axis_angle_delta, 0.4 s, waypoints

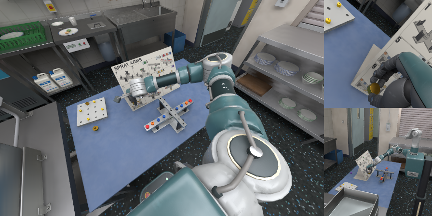R 563 -143 120, 1 0 -100, 100 2 0, 16, tips 15 30 125, 24 60 126, 6 61 125, -10 43 56, -22 42 51. Base. Head -35 54. Camera 114 -46 651, 48 -33 -82, -57 -82 0

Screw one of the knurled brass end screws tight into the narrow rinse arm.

position: -3.3 -9.5 2.0; rotation: 0.04 0.02 1.00 8.3; gripper: 0.1; thumb: 0.2 1.3 -0.3; index: -0.1 -0.6 -0.2; middle: 0.0 -0.4 -0.2; ring: 0.0 0.0 0.0; little: 0.1 0.0 0.0
base: 0.0 0.0 0.0
